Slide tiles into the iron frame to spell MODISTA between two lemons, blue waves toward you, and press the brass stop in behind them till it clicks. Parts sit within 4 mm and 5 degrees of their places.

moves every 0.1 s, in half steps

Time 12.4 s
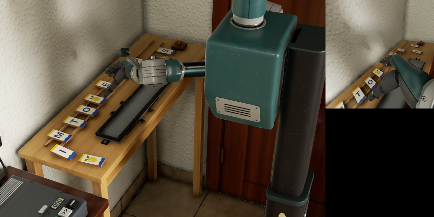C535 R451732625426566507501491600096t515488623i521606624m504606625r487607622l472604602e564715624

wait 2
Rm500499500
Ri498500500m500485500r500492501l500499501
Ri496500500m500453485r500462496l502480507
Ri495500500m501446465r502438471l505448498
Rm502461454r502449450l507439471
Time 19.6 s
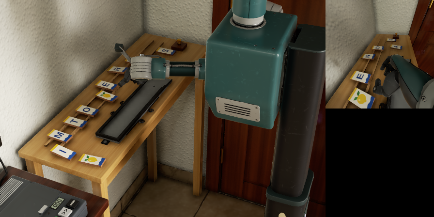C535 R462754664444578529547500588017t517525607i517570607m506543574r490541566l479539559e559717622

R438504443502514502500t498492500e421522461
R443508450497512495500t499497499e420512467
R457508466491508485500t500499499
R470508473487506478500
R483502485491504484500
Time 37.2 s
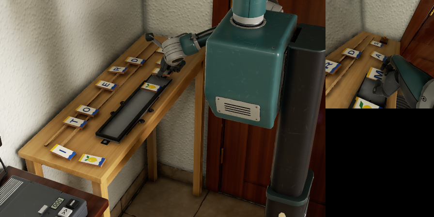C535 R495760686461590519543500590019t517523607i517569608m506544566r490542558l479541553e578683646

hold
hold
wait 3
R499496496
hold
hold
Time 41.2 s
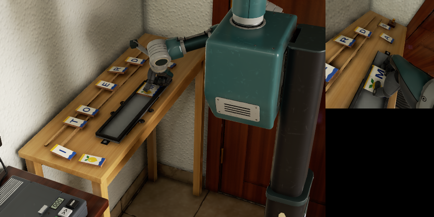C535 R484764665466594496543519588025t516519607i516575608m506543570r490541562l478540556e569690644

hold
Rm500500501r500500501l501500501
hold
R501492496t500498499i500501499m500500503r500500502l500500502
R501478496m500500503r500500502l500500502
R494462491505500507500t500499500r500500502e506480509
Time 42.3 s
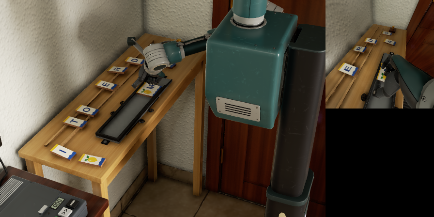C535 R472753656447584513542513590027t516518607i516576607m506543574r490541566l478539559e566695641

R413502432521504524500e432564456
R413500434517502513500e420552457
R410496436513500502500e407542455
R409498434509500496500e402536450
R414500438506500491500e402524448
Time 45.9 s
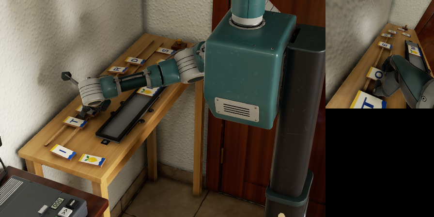C535 R431765631461590519543500590019t517522606i517569607m506543572r490541564l479539558e519710615

R528466519504500509500m500500497r500500497l500500498e533494534
R545464532510500518500t500502499i501496499m500500497r500500497l500500498e560496547
R565468548513500524500m500500497l500501498e584496555
R574472555511500524500m500501498r499501498e594492555
R579482560511500522500e600486552
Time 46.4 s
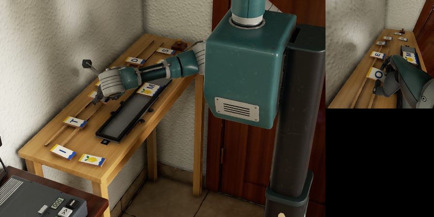C535 R443756642448582525543500590019t517523607i517569608m506544567r490541560l479540554e536709626

R582492563510500518500e597480546
R580498564e590474543
R580498564e582466541
R578498564e577458538
R580500566500500500500e576452534
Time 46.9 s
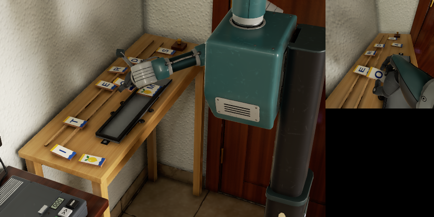C535 R463755659442576528543500590019t517523607i517569608m506544566r490541559l479541554e559701637

R580500566e571448531
R580500566e567444528
R578502564496500493500e556442526
R576506562493500485500e545442524
R569512560490500480500
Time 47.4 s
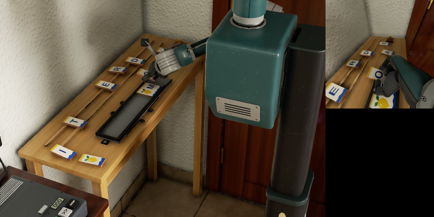C535 R483756676445579526543500590019t517523607i517569608m506544566r490541559l479541554e575687644

R560516553489500478500
R544514538489500476500i501495498
R529508525489500478500i500495498
R514504511493500485500
R507500505r500501500
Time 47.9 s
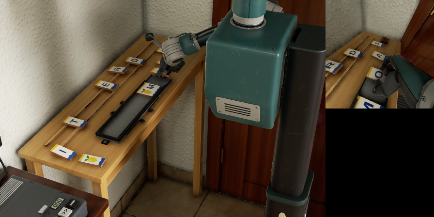C535 R494759685460590518543501590019t517523607i517569608m506544566r490541559l479541554e577681647

hold
hold
hold
R500512492503498504500
R498524488503496505500
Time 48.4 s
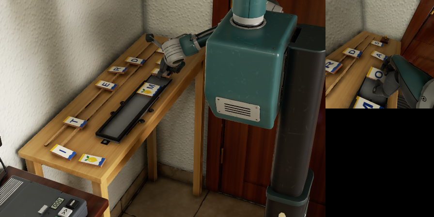C535 R494760685460590519542500591019t517523607i517569608m506544566r490542559l479541554e577682646

R496522482
R492510481
R491504473502500502500
R488502470
R491502477
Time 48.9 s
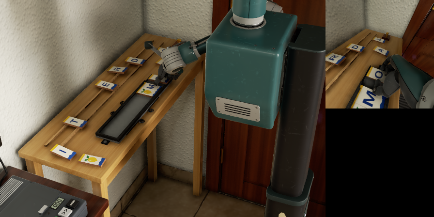C535 R492764680458589519541500591019t517523607i517569608m506544566r490542559l479541554e576686645

R496500491
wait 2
Rt499501499i500498499
Rt500501500i500500501
Rt500499500i500501500
Rt500498500i500502500
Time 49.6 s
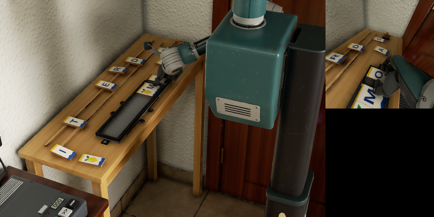C535 R491764679458589519541500591020t517523607i517570608m506544566r490542559l479541554e576686645

Rt500497500i500503500
Rt499496500i499503500
Rt499495500i499503500
R501500496500500500500
R499500496493500497500i500501500
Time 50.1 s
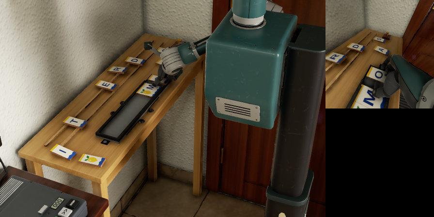C535 R491764679458589519541500591027t517517607i516574608m506544566r490542559l479541554e576686645

R496500493480500492500
R489498488469502490500t500499500
R484494479465502489500t500500501
R481494465472500491500t501502500e478498504
R479496457t500502500e480506500
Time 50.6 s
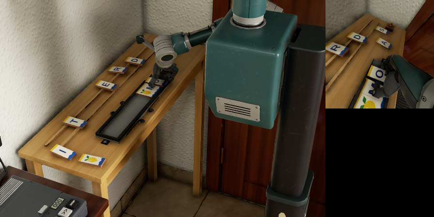C535 R489764675465594498543518589027t517517607i516574608m506544566r490542559l479541554e572685646

R478498451e483512497
R478498451
R484498460
R492498479
hold
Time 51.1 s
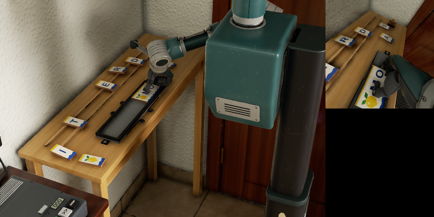C535 R484764665466594497543519589026t517518607i516575608m506544566r490542559l479541554e569688645

hold
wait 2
R502484498t500499500i500502500m500499503r500500502l500500502
R500468502m500499505l500498503
R497452515508500509500m500500506
R494450532516500519500i500501499m500500504r500500502l501499503
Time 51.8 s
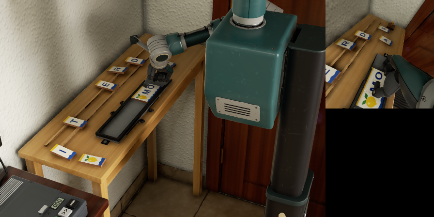C535 R484758666463593498542518589027t517518607i516576608m506543571r490542561l478539556e570686646

R488464562521500524500t499500499m500500503
R480482585523500526500r500500502
R477496598526500527500r500500502l500500502
R475500601523500526500
R473500601519498515500e475514497
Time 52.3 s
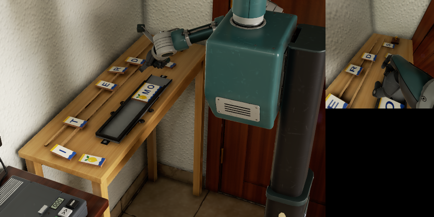C535 R478754689444581516539509592027t516518606i516577607m506543574r490542564l479539560e572685646

R471498602515498503500r500499501
R472500597511498496500
R476504586506498491500r500499501
R483508560502498487500
R489512535499500486500
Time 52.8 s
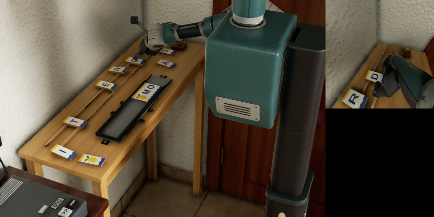C535 R472754711446581520537501593027t516518606i516577607m506543574r490541566l479539560e560689645

R494510513
R498504502
hold
hold
hold
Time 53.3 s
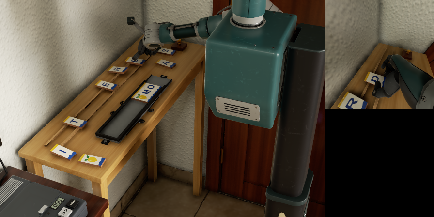C535 R471757714450584520537500593027t516518606i516577607m506543574r490540566l479539560e556690645

R489512498498500492500
R481526498495500485500
R481532498493500485500
R491526498496500489500
R500520498
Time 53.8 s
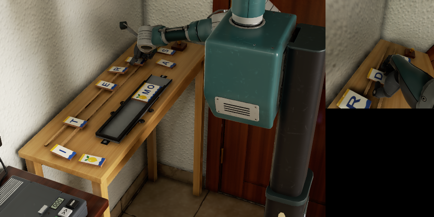C535 R468762714457589517537500593027t516518606i516577607m506543574r490540566l479539560e547692642

R503514495
R504506497
hold
hold
hold
Rt501502500i500497500
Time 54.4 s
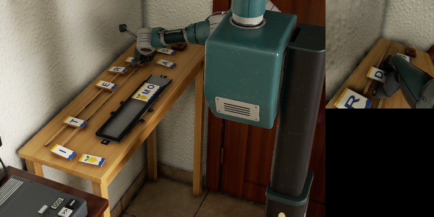C535 R468765714459590517537500593027t516518606i516577607m506543574r490540566l479539560e546693642

Rt501504500i500495500
hold
Rt500503500i500495500
Rt500502500i500495500
Ri500495500
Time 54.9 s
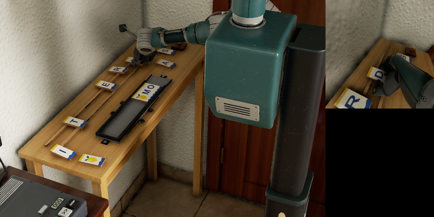C535 R468765714459590517537500593020t517522606i517570607m506543574r490540566l479539560e546693642

Rt500498500i500499500
Rt500501499i501498499m500500499r500500499l500500498
Rt500504499i501496498m500500497r500500497l501500497
Rt500505499
Rt500506499i500493498m500500497r500500497l501501497
R505488495m500500497r500500497
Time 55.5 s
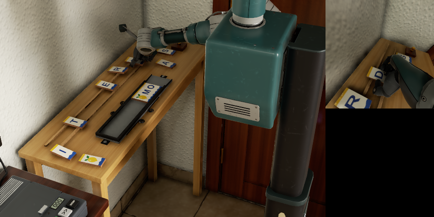C535 R468765714459590517537500593019t517523606i517569607m506544571r490540563l479539557e546693642

R510478490500500502500i501494498m500500497l501500498
R524468475504502509500t500503499i501496499m500500497r500500497l500500498
R539468460508504519500t500502499m500500497r500501498e581480517
R557474440511504522500m500501498l500501499
R565484428509504523500t500503498i500495498r500501499l500501499
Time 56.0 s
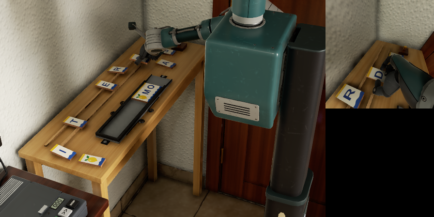C535 R475758707450584522539499592019t517523607i517569608m506544566r490541559l479540554e562689645

R568492421505504515500t500504498m500501499
R564498424501504506500i501494498m500500498r500501498l500501499
R558502431496504493500t500505498i501493498m500500498l500501498
R550506441490504482500i501493497m500500498
R536508456489504476500t500506498r499501499
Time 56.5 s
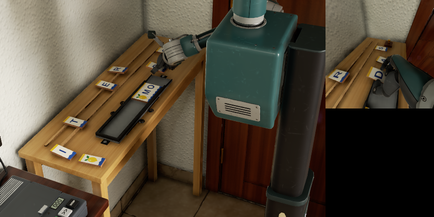C535 R491758689450583524542500591019t517523607i517569608m506545564r490542557l478541551e578683646

R525508471489502476500e495488507
R513504483493500485500
hold
Rt500504498i501495498
Rt500502499i501496499m500500501l500500501
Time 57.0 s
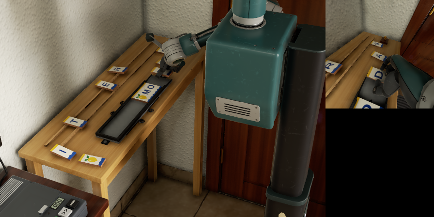C535 R494759685460589520543500590019t517523607i517569608m506545563r490543556l478542551e577681647

Rm500500502r500500501
Rr500499502l501499502
Rm500499502
hold
R499500496
R499514494
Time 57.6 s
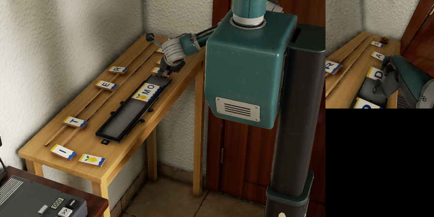C535 R494759685460589520543500590019t517523607i517569608m506544566r490542559l479541553e577681647

R496526491
R493524487
R493512483
R491504475
R487502468
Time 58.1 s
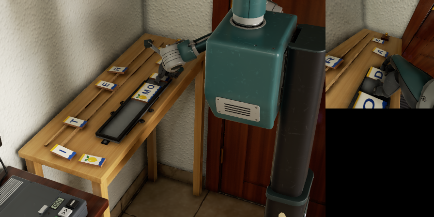C535 R493764682460589520543500590019t517523607i517569608m506544566r490542559l479541553e575686645

R489500478
R496500489m500500501r500500501l500500501
hold
Rm500501500
Rr500500499l500500499
Rt500501500i500499500m500500499r500500499
Rt500499500i500501500m500499500l501500500
Rt500498500l500500501
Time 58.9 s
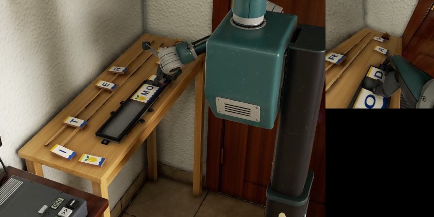C535 R491764680460589520543500590019t517523607i517570608m506544566r490542559l478541553e574687645

Rt500497500i500502500r500500501
Rt500497500i500503500
Rt499496500i499504500
Rt499496500
R500498498498500498500
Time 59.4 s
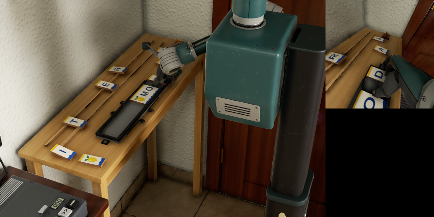C535 R491765679460590519543500590027t517517607i517574608m506543566r490542560l478541554e574687645

R497498495487500496500
R494496491474498493500
R488494482467498490500t500501500
R484492473467498490500t500502500
R480494461478498494500
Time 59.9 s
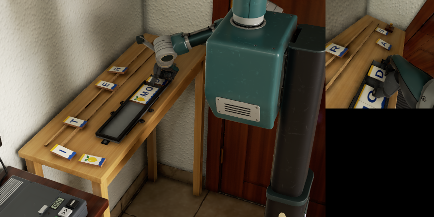C535 R489764676465594500543516589027t517518607i516575608m506543566r490542560l478541554e572686646

R478498453
R480498449
R481498455
R486500470i501499500
hold
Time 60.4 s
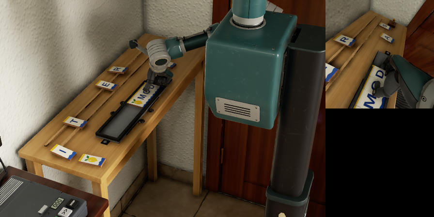C535 R484764665466594496542519589026t517518607i517575608m506543566r490542560l478541554e569689644

hold
R502498498
R501496496t500498500i500503500m500500502r500500501l501500501
R499484494i499503500m500500505r500499503l501499503
R496470491502502502500i499502499m500500506r500498503l501498503
R487452476509504513500r500498503l501499503e505484507
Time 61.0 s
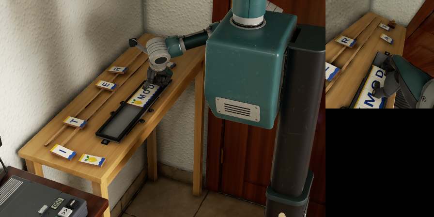C535 R483761664466594496543519588028t517517607i517577608m506543571r490540562l479539557e569689645

R477446456514504522500m500500503r500500502l500500502
R462454432518506527500r500500502
R448470414520506531500t500500499i500499500r500500502l500500501
R441486406520506531500
R438496404520506529500
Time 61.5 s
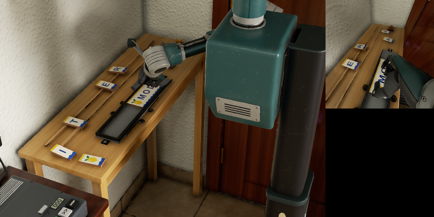C535 R474751651448584511543515589028t517517607i516577607m506543574r490540565l478539559e565696641

R436502405516504519500t499500500e447584437
R437502407512502510500e439582430
R437500407509502504500e429566432
R437498407506502501500e420548438
R435498407506500499500e417536439
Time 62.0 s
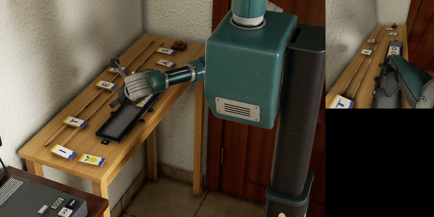C535 R455751625439576522544510589028t516517606i516576607m506543574r490540566l479539559e548714625

R437500407506500499500e416528437
R437500407506500499500e415520433
R437498407506502499500e417514429
R435498407506502499500e418508427
R435498407506502499500e419502422
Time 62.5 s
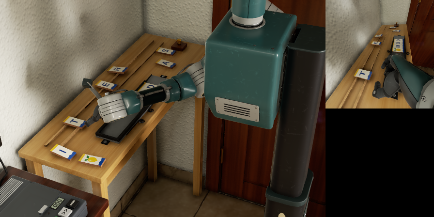C535 R438751601440575527545505589028t516517606i516576607m506543574r490540566l479539559e526719607

R437500409e423496419
R439504410504500497500e428490416
R442514416504500497500e436486415
R448522425504500497500e438478425
R462526444498500490500e445470450
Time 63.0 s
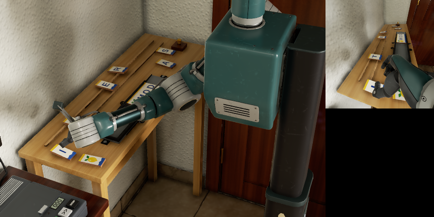C535 R423754580442576530546500589028t516517606i516576607m506543574r490540566l479539559e508716586

R475520466491500484500e454468472
R489512486491500485500e472476491
Re484486501
hold
R502498500
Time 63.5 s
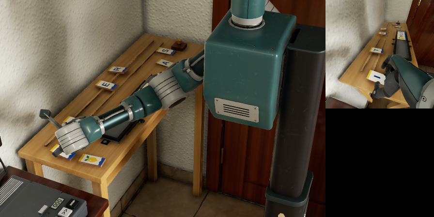C535 R419757575449582527546500589028t516517606i516576607m506543574r490540566l479539559e501711583

hold
hold
R497512505494500489500e486486501
R492526512490500480500e476474501
R492530512490500480500e471470500
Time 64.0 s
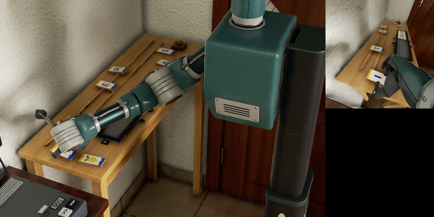C535 R419760576455586524546500589028t516517606i516576607m506543574r490540566l479539559e499708583

R495528505491500484500e477476496
R500522500e483484497
R502516498497500496500e489490496
R502508500
hold
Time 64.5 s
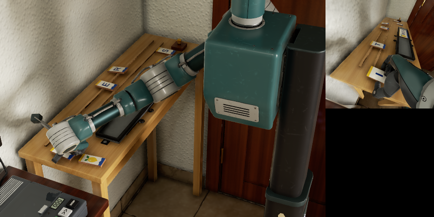C535 R418766577461590520546500589028t516517606i516576607m506543574r490540566l479539559e495705582

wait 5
R502500500
hold
hold
hold
Rt501505500i501495500
hold
Ri500495500
Rt500502500i500495500
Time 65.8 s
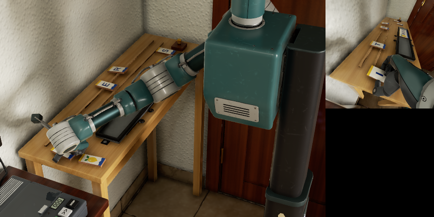C535 R418766577461590520546500589021t517521607i517571607m506543574r490540566l479539559e495705583

Rt500502500i500495500
Rt499499500i500499500
Rt500501499i501498499m500500498r500501498l500500499
Rt500504498i501496498m500500497r500500497l501500497
R504492499m500500497r500500497
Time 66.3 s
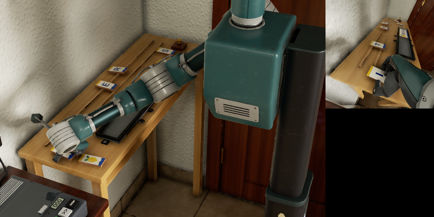C535 R418766577461590520546500589019t517522606i517569607m506543572r490540564l479539558e495705583

R507478503t501506499i501493498m500500497r500500497l501501497e495492517
R513462514503500504500m500500497r500500497e503492538
R524448530509500513500m500500497r500500497l500500498e518500560
R540450547510500518500t500506498m500500497r500501497l500500498e538510580
R556462566510500520500m500500497l500501498e553514593
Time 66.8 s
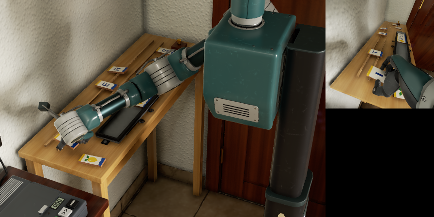C535 R421758582456587523546500589019t517522607i517569608m506543568r490540560l479540554e499705595

R565480581510500520500e573522590
R566494587511498522500m500500497r500501498l500501498e592536573
R566500587509498516500e603542557
R566500587506500509500e605540544
R564500587m500501499r499501499l500501499e603534535
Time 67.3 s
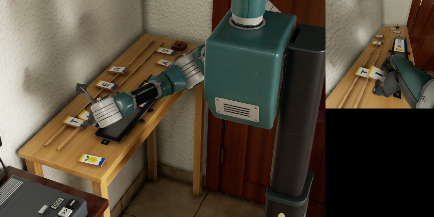C535 R439753606442577529545501589019t517523607i517569608m506543563r490541557l478541551e523713613

R562500588502500502500e604528528
R564500587e604524520
R565498589e602516519
R565500589e592498531
R564498587e582478545
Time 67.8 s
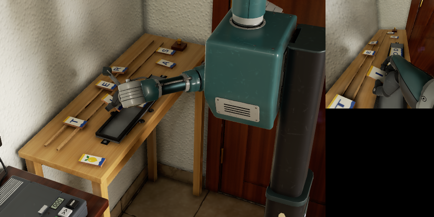C535 R455754629442576529545500589019t517523607i517569608m506544563r490542556l478542551e549718620

R564500587e578464552
R564500587e577456550
R564498587500498500500e575450548
R564498587e573446547
R564498587499500496500e564440544
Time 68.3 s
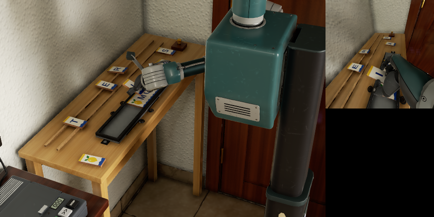C535 R472754652442576528544500590019t517523607i517569608m506544563r490542556l478542551e568707632

R562498588495500487500
R562496588490500480500
R561498590487500474500
R558502584488500472500
R552514577489500474500e509456523
